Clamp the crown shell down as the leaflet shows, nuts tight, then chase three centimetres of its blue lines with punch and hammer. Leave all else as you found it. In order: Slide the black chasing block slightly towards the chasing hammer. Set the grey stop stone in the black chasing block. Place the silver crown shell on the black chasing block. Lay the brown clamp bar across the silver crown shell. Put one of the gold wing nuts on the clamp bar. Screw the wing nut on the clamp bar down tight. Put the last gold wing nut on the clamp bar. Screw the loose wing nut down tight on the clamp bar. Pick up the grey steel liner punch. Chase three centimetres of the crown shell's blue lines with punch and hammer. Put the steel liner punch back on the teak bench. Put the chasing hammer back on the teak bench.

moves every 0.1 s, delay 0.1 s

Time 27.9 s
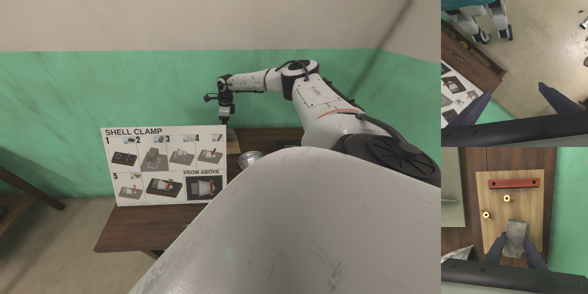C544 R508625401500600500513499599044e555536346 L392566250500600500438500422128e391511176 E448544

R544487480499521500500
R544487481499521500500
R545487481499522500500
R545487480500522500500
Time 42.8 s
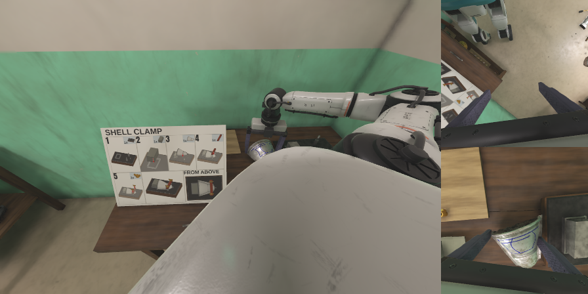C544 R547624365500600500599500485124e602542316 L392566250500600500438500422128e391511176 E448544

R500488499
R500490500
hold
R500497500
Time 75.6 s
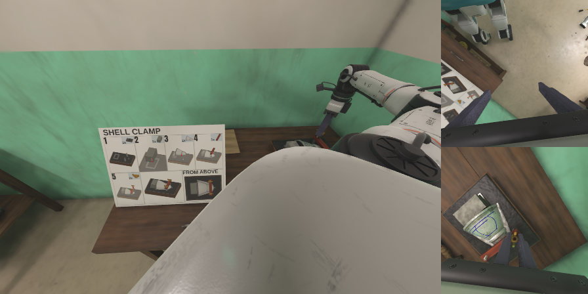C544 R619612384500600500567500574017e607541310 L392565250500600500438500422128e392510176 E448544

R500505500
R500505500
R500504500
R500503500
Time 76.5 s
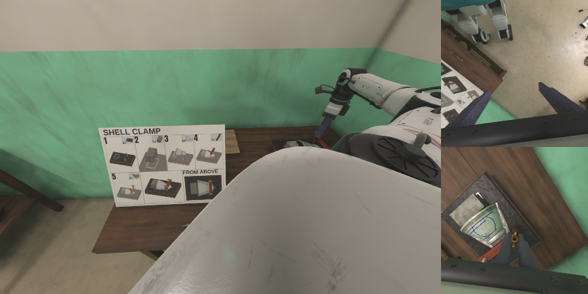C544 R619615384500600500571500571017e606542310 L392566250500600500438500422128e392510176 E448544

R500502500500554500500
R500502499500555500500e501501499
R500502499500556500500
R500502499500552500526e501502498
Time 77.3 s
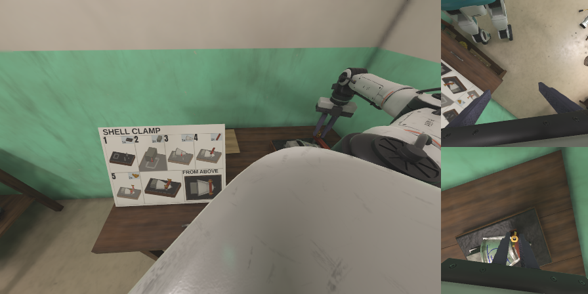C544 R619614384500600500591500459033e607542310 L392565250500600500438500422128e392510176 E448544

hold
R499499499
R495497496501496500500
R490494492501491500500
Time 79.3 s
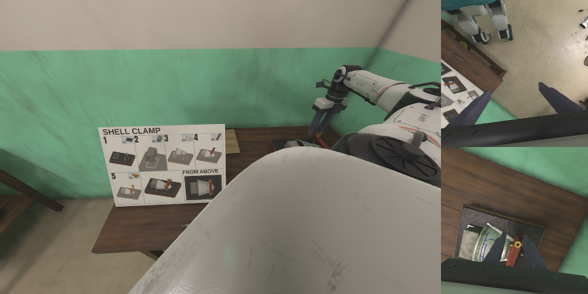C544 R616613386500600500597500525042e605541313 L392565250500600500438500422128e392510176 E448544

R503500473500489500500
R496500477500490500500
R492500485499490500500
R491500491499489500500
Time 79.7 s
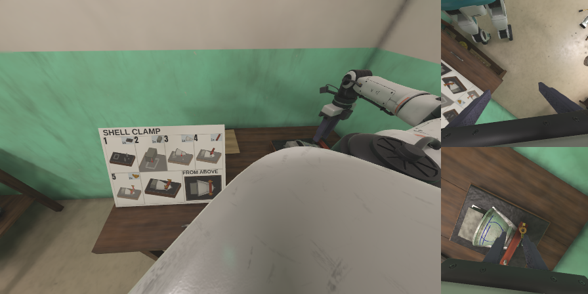C544 R617614376501600501591499540043e611542301 L392566250500600500438500422128e391510176 E448544

R486500497500489501500
R482500502500490501500
R483500509499490501500
R486500516499489500500e492501516
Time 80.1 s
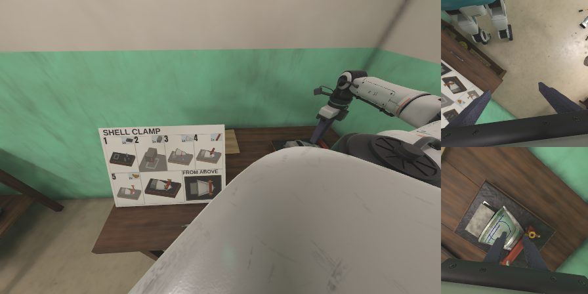C544 R611614375500600500584500555043e612542299 L392566250500600500438500422128e391510176 E448544

R491500520500489500500e490504520
R499500519500489500500e490501519
R506500514501489500500
R510501508501489500500
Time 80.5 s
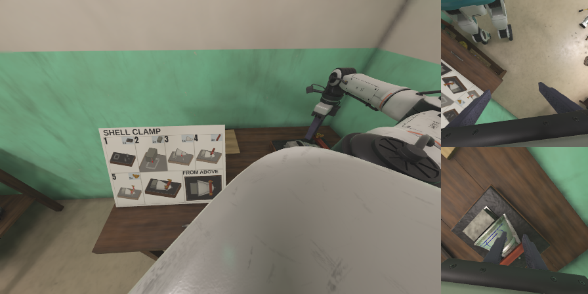C544 R609614383500600499573500568042e608542307 L392566250500600500438500422128e392510176 E448544

R515500505501489500500
R520500501500489500500
R523500493500490500500
R523501487500491499500
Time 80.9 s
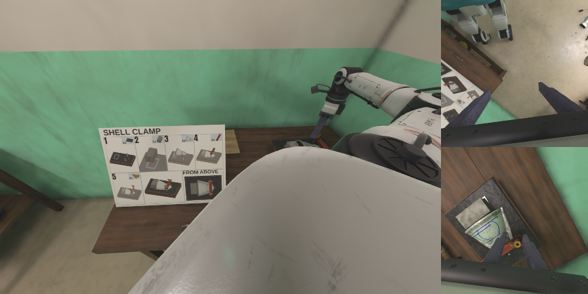C544 R615614384499600500561501579042e607542310 L392566250500600500438500422128e392510176 E448544

R517501489500494499500
hold
hold
hold
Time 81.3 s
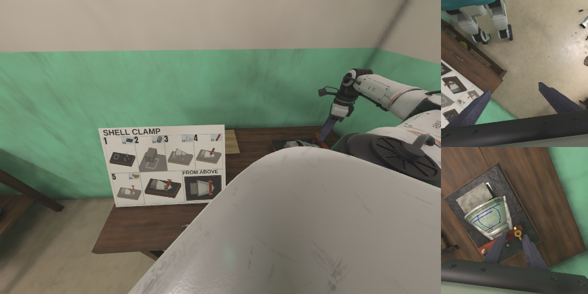C544 R621614380500600500555500584043e608541306 L392566250500600500438500422128e391510176 E448544

hold
hold
R503500491500496500500
R506500483500491500500e509503481
R505500482500489500500e508505482
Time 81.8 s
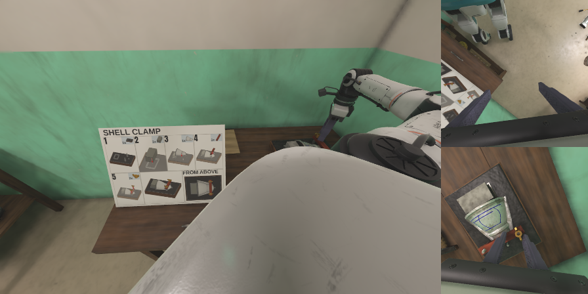C544 R621614379500600500553500585043e609541305 L392566250500600500438500422128e392510176 E448544

R499500487500489500500e506501486
R491500489500489500500e505500490
R485500491499489501500
R480500497500490501500
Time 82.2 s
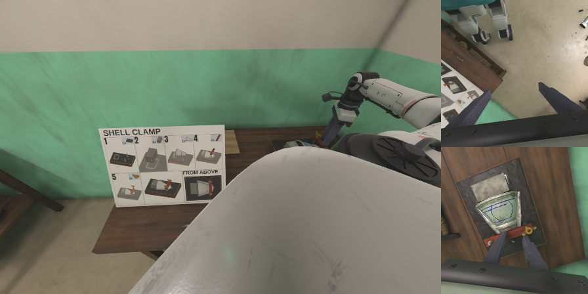C544 R620615373501600500537499593043e612543298 L392566250500600500438500422128e391511176 E448544

R479500504500490500500
R482499511500489500500
R488500515500489500500
R496500515500489501500
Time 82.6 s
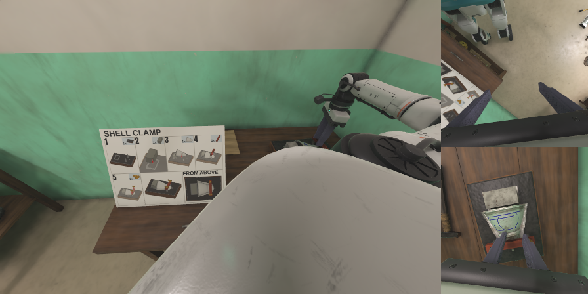C544 R613615374500600500522500598043e612543299 L392567250500600500438500422128e391511176 E448544

R502500512500489500500
R509500513500489500500
R516500513500489500500e493502514
R522500509500489500500
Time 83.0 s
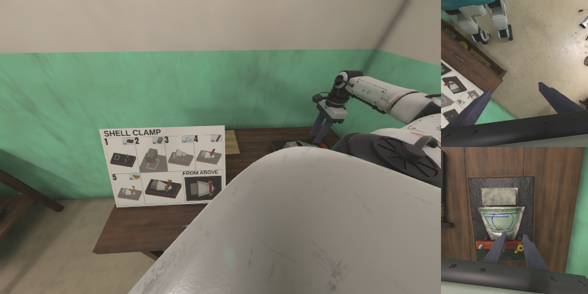C544 R613615380500600500505500600042e609542305 L392567250500600500438500422128e391511176 E448544

R527500503500490499500
R527500496501490499500
R521501490501490500500
R514500489500490499500
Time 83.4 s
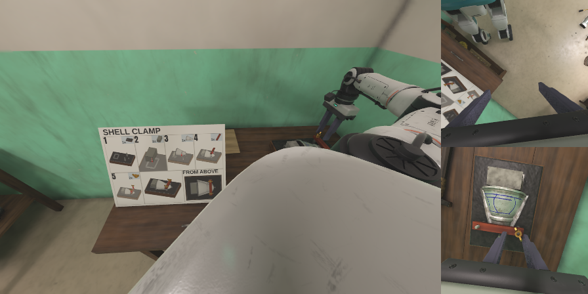C544 R623614381500600500488500599043e607541308 L392565250500600500438500422128e392510176 E448544

R508500489500490499500
R501500486499489499500
R494500482499489499500e509502481
R486500485500489500500e508503482
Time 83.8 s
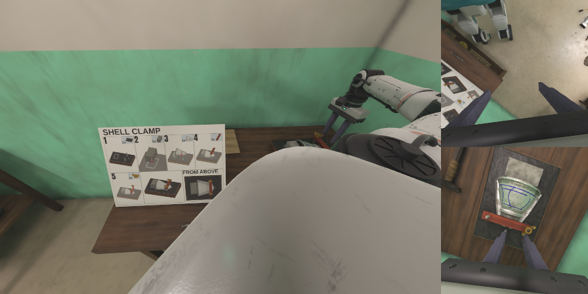C544 R627614376500600500473500596043e610541303 L392565250500600500438500422128e392510176 E448544

R481500490500490501500e505503489
R479500498499489501500
R481500505499489500500
R487500509500489500500
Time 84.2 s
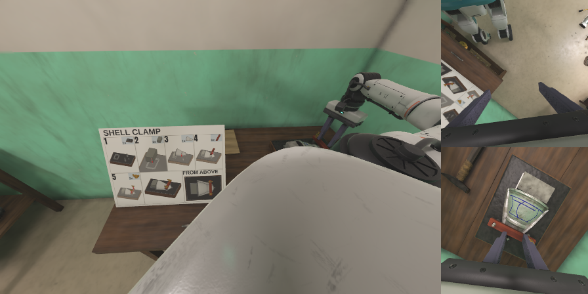C544 R620614372500600500457500590043e612542297 L392566250500600500438500422128e391510176 E448544

R494500511500489500500
R499500516500489501500
R503500521500489501500
R511500522500489500500
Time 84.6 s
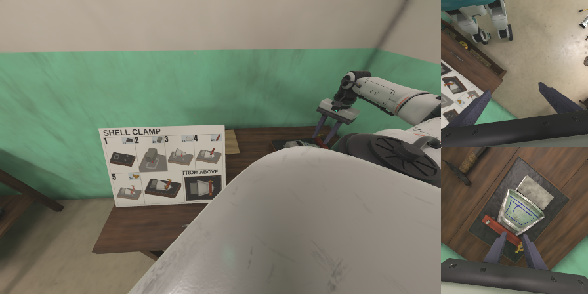C544 R617614377500600499443501582042e610542303 L392566250500600500438500422128e391510176 E448544

R519500520501490500500
R523500512501490500500
R520501506501490500500
R504500505500494499500
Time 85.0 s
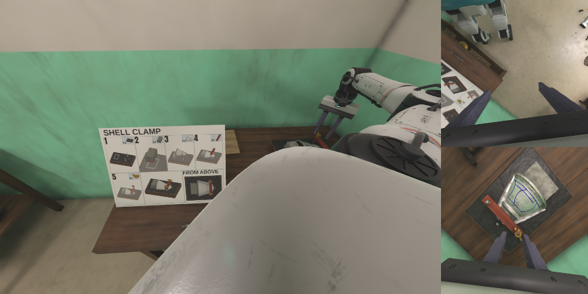C544 R624614384499600500430500571043e605541312 L392566250500600500438500422128e391510176 E448544

R486500506
R481500499e505503492
R485500491
R492500491
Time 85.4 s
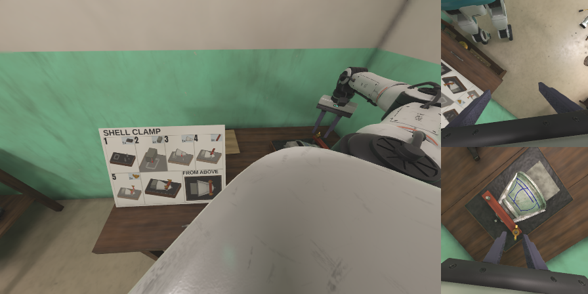C544 R621615386500600499426501567043e605541313 L392566250500600500438500422128e392510176 E448544

hold
hold
hold
R500502500
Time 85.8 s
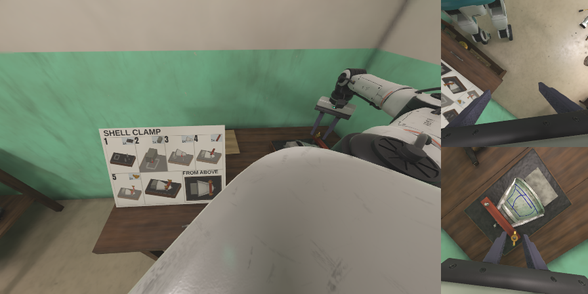C544 R619615384500600500426500567043e606542310 L392566250500600500438500422128e391511176 E448544

R500504500
R500504500
R500504500
hold
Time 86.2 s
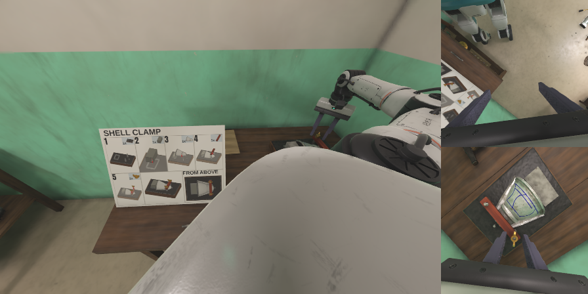C544 R619616384500600499426500568043e606542310 L392566250500600500438500422128e391511176 E448544

hold
R500500500501500500460
R500500500501500500460
R501500500500500500460
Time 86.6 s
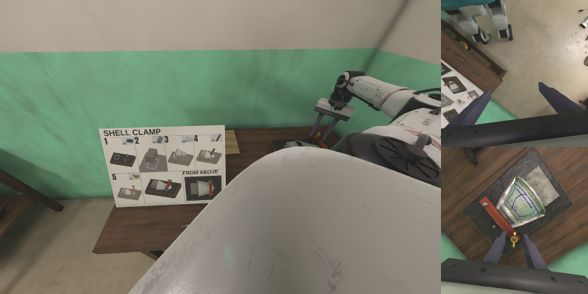C544 R619617384500600500426500567043e607542310 L392566250500600500438500422128e391511176 E448544

hold
R500500500500500500471
hold
R500500500500504500500
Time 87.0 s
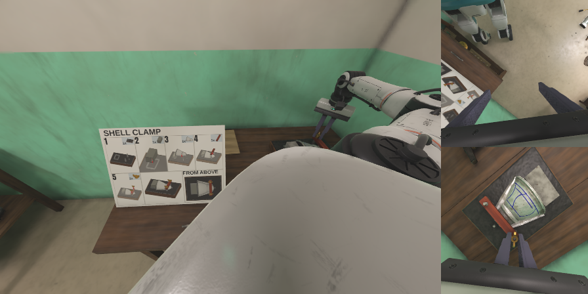C544 R619617384500600500426500567017e607542310 L392566250500600500438500422128e391511176 E448544

R500500500500523500500
R500500500500544500500e500501502
R500500500500553500500
R500500500500554500500
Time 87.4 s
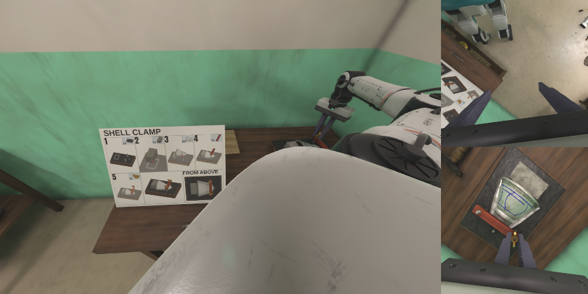C544 R619617384500600500454500589017e607542310 L392566250500600500438500422128e391511176 E448544

R500500500500554500500e500501499
R500500500500555500500
R500500500500555500500e500501499
R500500500500553500500
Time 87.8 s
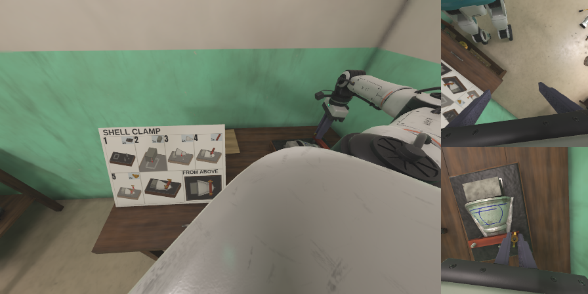C544 R619616384500600500535500594017e606541310 L392565250500600500438500422128e392510176 E448544

R500500500500545500500
R500500500500536500500e500501499
R500500500500532500500
R500500500500532500500
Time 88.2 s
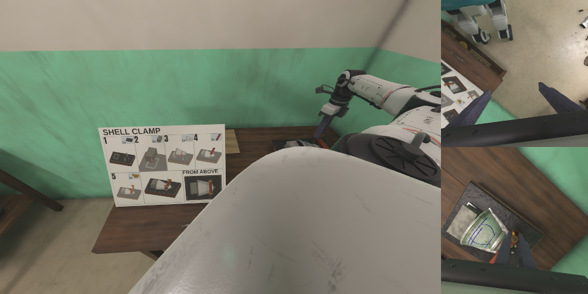C544 R619616384500600500587500550016e606541310 L392565250500600500438500422128e392510176 E448544

R500500500500532500500e500501498
R500500500500531500500
R500500500500524500500
R500500500500516500500
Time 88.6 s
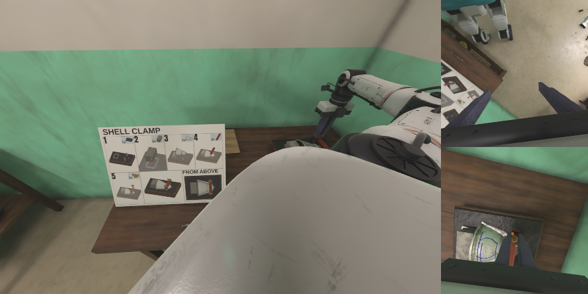C544 R619616384500600500600500505016e606541310 L392565250500600500438500422128e392510176 E448544

R500500500500512500500
R500500500500512500500
R500500500500513500500
R500500500500513500500e500502498
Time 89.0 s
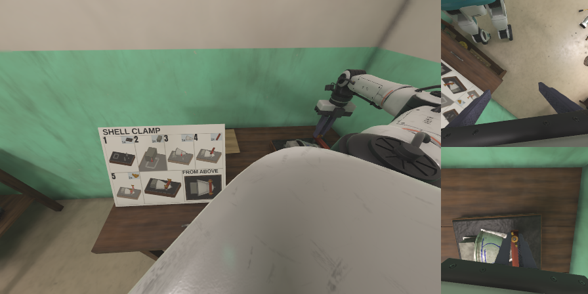C544 R619616384500600500599500487016e606541310 L392565250500600500438500422128e392510176 E448544

R500500500500497500500
hold
hold
hold
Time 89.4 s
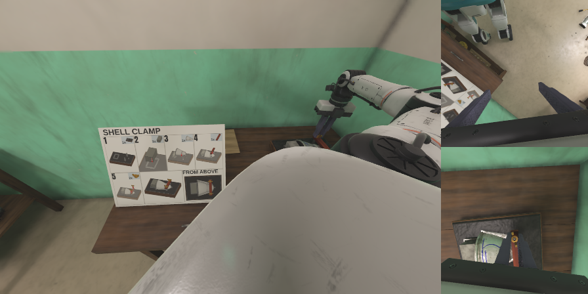C544 R619616384500600500599500485016e606541310 L392565250500600500438500422128e392510176 E448544

hold
R500500500500499500527
hold
hold
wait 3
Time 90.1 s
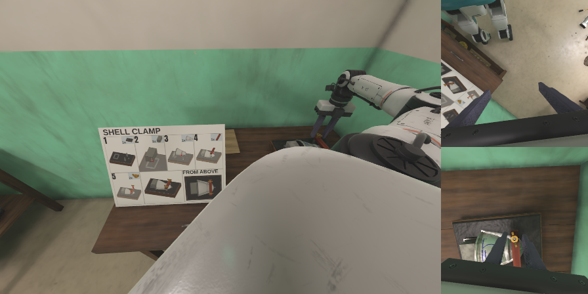C544 R619616384500600500599500485043e606541310 L392565250500600500438500422128e392510176 E448544

R500496500
R499487500
R496479500500498500500
R490476499500494500500
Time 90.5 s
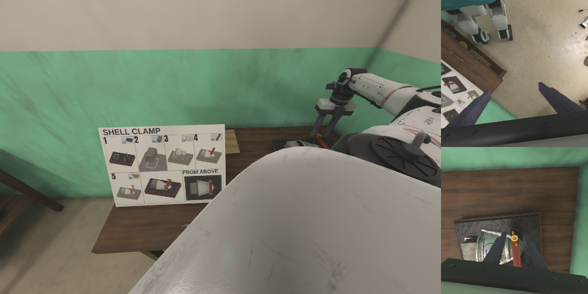C544 R619613384500600500599500486043e607541310 L392565250500600500438500422128e392510176 E448544

R480479499500489500497
R468486499500482500500
R457493498499476500500
R451499498499473500500e498502503
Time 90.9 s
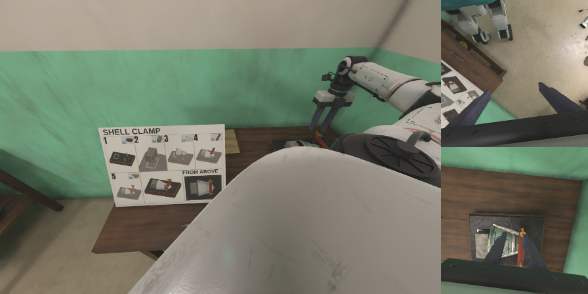C544 R610604384500600500600500503040e608538308 L392565250500600500438500422128e392510176 E448544

R449502498500472501500
R448503498500471501500
R448504498499470501500
R448506498499471501500
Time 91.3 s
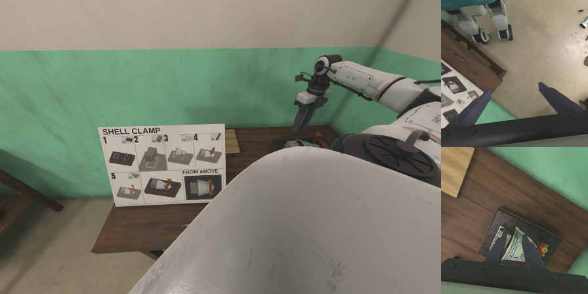C544 R588604383501600500589499545040e607538310 L392565250500600500438500422128e392510176 E448544

R448507498500471501500
R448507498500471500500e486503516
R448508498500471500500
R448508499500472501500
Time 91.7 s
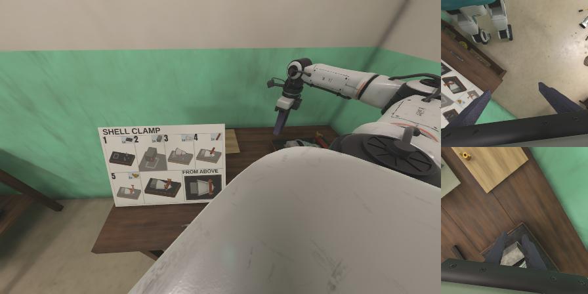C544 R564607382501600500560500580040e602538317 L392565250500600500438500422128e392510176 E448544

R449508498500472501500
R449508498500471500500
R448508498500471500500
R448508498500471501500
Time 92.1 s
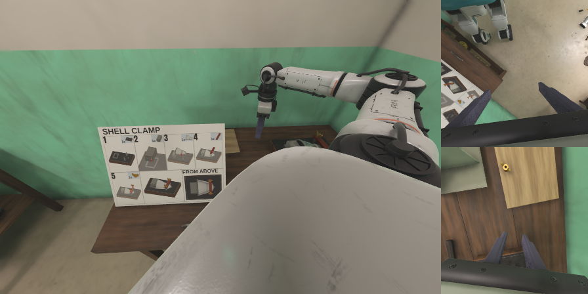C544 R542611382501600500520500598040e593537327 L392564250500600500438500422128e392510176 E448544

R448508498500471501500
R449508498500472501500
R449508499500472500500e463500521
R448508498500471500500e461498520
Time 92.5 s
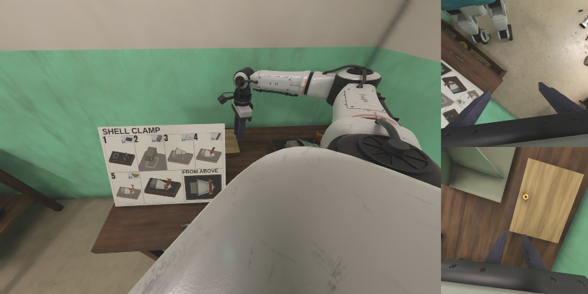C544 R518614381500600500475500597040e579538337 L392565250500600500438500422128e392510176 E448544

R451509498500473501500
R458512499500477501500
R468516499500482500500
R480517499501488500500
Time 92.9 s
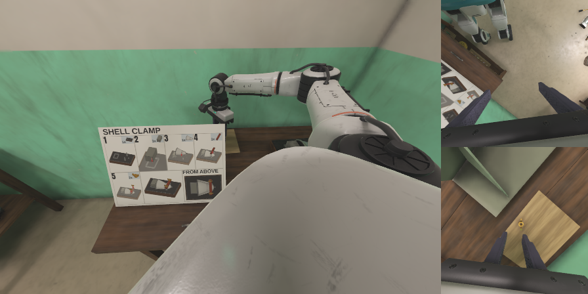C544 R497619380500600499439500579040e562539344 L392565250500600500438500422128e392510176 E448544

R489514500501494501500
R496507500500498501500
hold
hold
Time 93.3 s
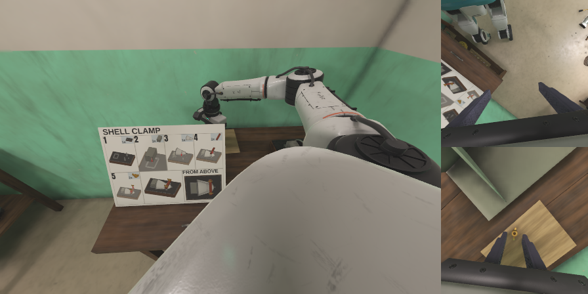C544 R491625380500600500430500571040e556541346 L392565250500600500438500422128e392510176 E448544

R500507500
R500514500
R500518500
R500518500500501500500
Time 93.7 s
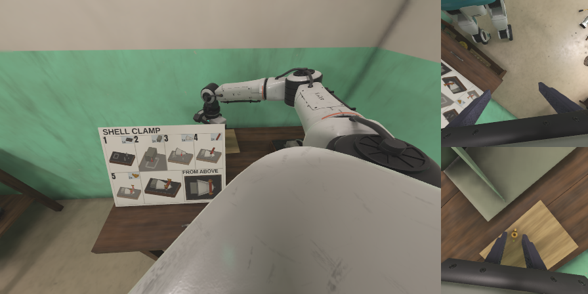C544 R491628380500600500430500571040e555542346 L392565250500600500438500422128e392510176 E448544

R500515500
R500510500
R500506500
hold
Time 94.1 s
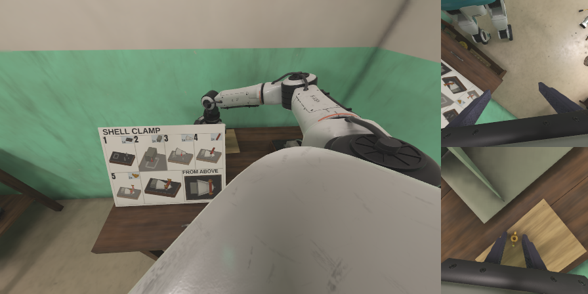C544 R491634380500600500430500572040e554544346 L392565250500600500438500422128e392510176 E448544

hold
R500499500500500500460
hold
hold
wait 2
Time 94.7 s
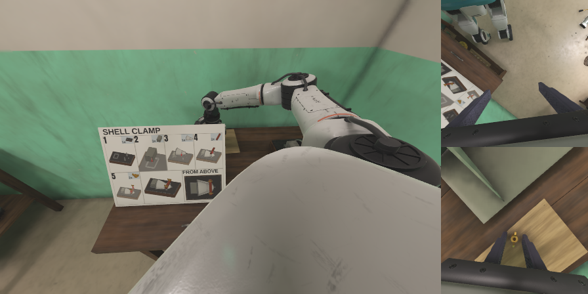C544 R491635380500600500430500572039e554544346 L392565250500600500438500422128e392510176 E448544

hold
hold
hold
R500490500
R501479500
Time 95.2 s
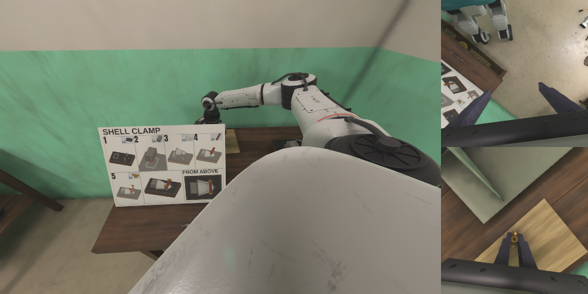C544 R491635380500600500430500572017e554544346 L392565250500600500438500422128e392510176 E448544

R503470501500502500500
R508467503500505500500
R517469506500511500500
R526472510500518500500
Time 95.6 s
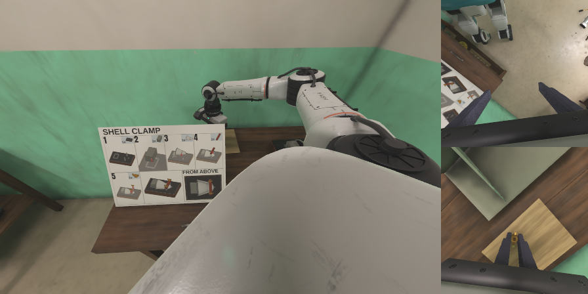C544 R493623381500600500433500574017e558540345 L392565250500600500438500422128e392510176 E448544

R534476514499524500500
R540480516499528500500
R542482517500529500500
R541484516500528499500
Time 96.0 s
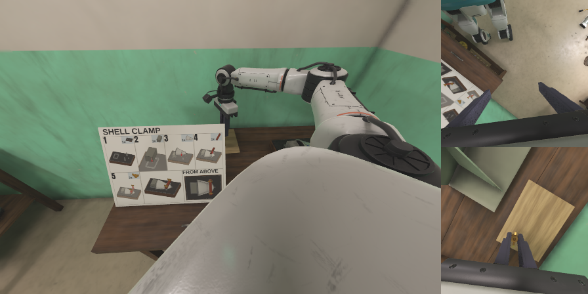C544 R507612386499600500463500593017e568538342 L392565250500600500438500422128e392510176 E448544

R535486514500524499500
R526489511500518500500
R515494506500510500500
hold
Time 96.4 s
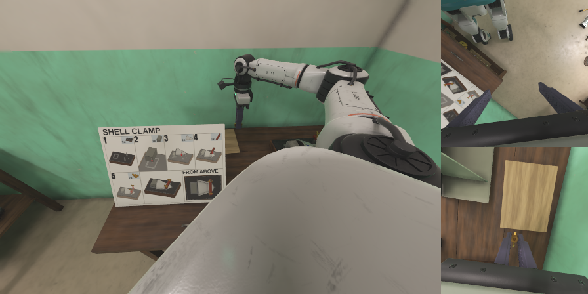C544 R523606392499600500498500600017e576537339 L392565250500600500438500422128e392510176 E448544

hold
hold
hold
B500500499
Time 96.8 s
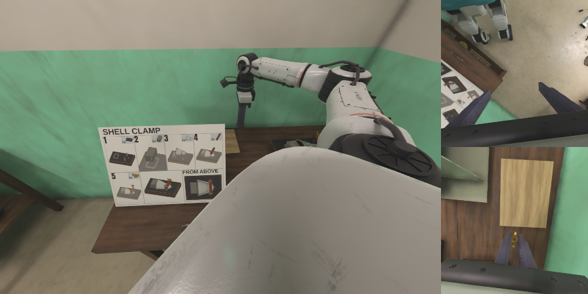C544 R524605393499600500501500600017e576537339 L392565250500600500438500422128e392510176 E448544

B500500493
B500500481
R501500500 B500500468
L501500501 B500500456
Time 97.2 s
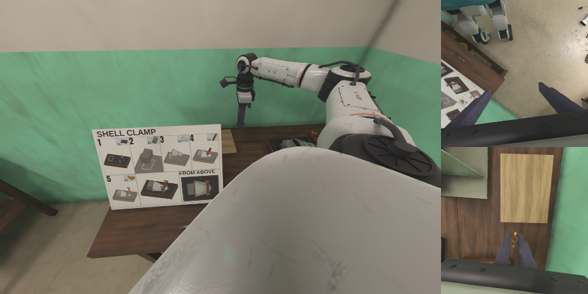C544 R524605393500600500501500600017e575537340 L392565250500600500438500422128e392510175 E448544

R502500500 B500500445
L500500501 B500500436
B500500431
L501500501 B500500428
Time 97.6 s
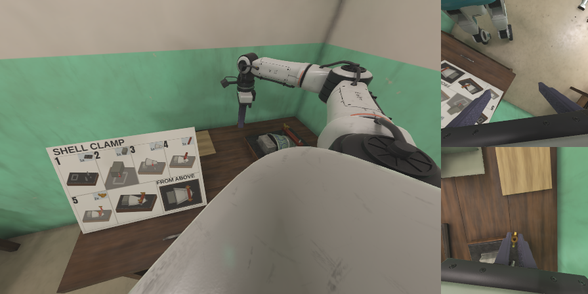C544 R524605393499600500501500600017e574537340 L392565250500600500438500422128e393510173 E448544

B500500427
R501500500 B500500429
B500500434
B500500441
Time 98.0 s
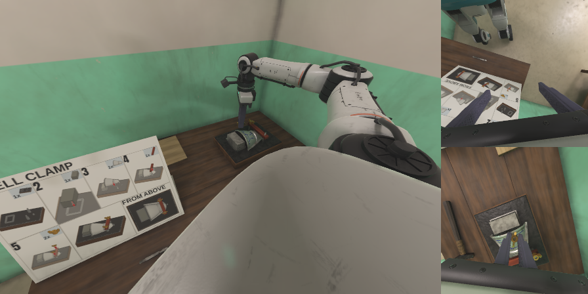C544 R524605393499600500501500600017e574537340 L393565251500600500438500422128e393510173 E448544

R499499500 B500500450
R499499500500500499500 L499500499 B500500461
R499500500 B500500473
R498500500 B500500487
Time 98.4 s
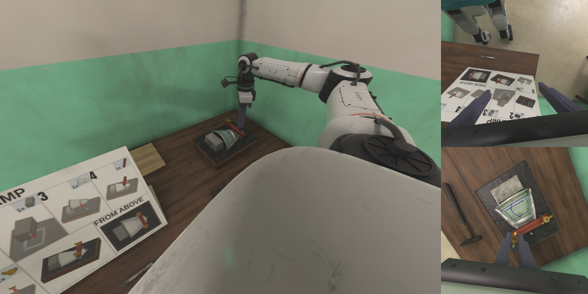C544 R524605393500600500501500600017e575537339 L392565250500600500438500422128e392510175 E448544

R498500500 L500500498
hold
hold
hold
